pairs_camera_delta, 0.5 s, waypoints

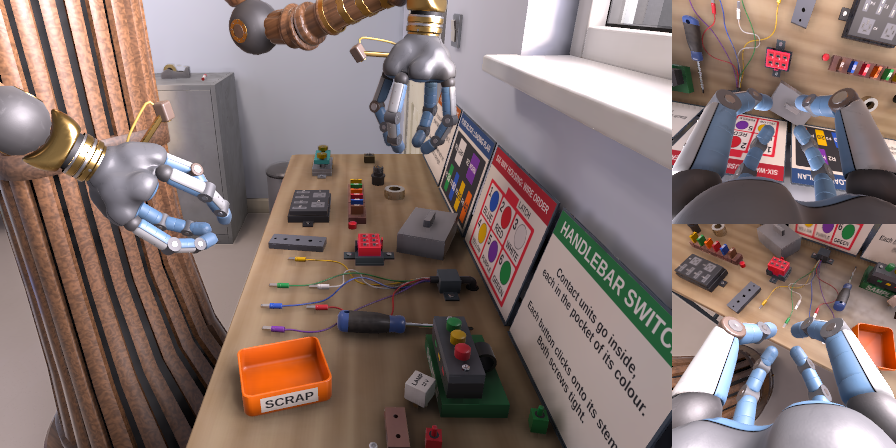R -195 -4 735, 70 43 58, -9 85 -52, 35, tips 0 -28 179, 27 0 179, 0 27 179, -27 0 179. L 132 -152 864, -8 92 39, -81 -28 51, 52, tips 0 36 179, 36 0 178, 0 -36 179, -36 0 179. Base. Camera 1275, -1 -90 -43

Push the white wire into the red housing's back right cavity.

R: position x=+2 y=+29 z=+14 rotation rx=-0.1 ry=+0.0 rz=+0.2 grip=+1 thumb thumb_x=+0 thumb_y=+0 thumb_z=-1 index index_x=+0 index_y=+0 index_z=+0 middle middle_x=+0 middle_y=+0 middle_z=+0 ring ring_x=+0 ring_y=+0 ring_z=+0 | L: position x=-38 y=+49 z=+58 rotation rx=+0.5 ry=-9.8 rz=+0.5 grip=+1 thumb thumb_x=+0 thumb_y=-1 thumb_z=-1 index index_x=+0 index_y=+0 index_z=+0 middle middle_x=+0 middle_y=+0 middle_z=+0 ring ring_x=+0 ring_y=+0 ring_z=+0 | base forward=+0 left=+0 turn_left=+0.0
